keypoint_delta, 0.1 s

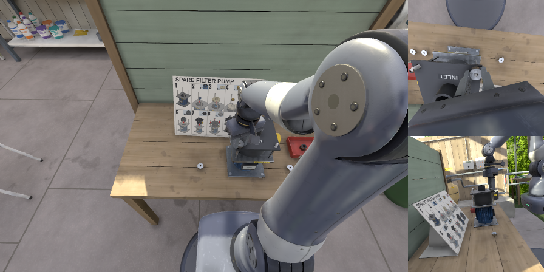R 128 546 365, 0 100 -1, -93 -1 -36, 25. Base. Camera 799, 0 81 59, 100 0 0

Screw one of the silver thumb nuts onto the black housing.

R500500500477500492524501510 B500500500
